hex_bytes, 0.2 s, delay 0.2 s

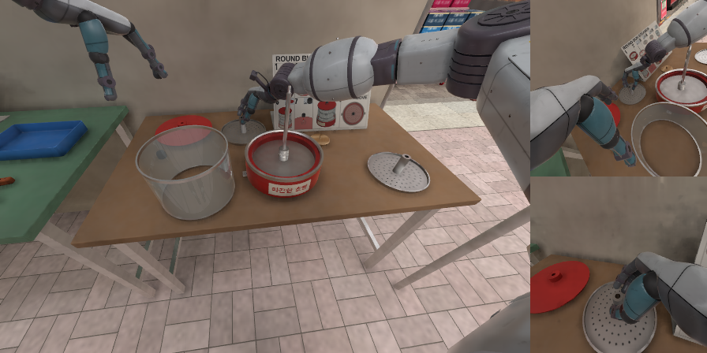R -90 411 732, -55 83 -9, -14 1 99, 37, tips 21 29 153, 34 86 154, 9 86 154. L -299 173 473, 16 98 -8, -39 -1 -92, 119, tips 21 14 152, 30 -130 154, 6 -130 154. Base. Camera 488, 0 73 69, 100 0 0

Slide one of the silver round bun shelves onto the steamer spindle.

7F17FF824800800800B618047EF80C7FF81780D80081E80D800800800800800800000800800800800800800800800800800800800
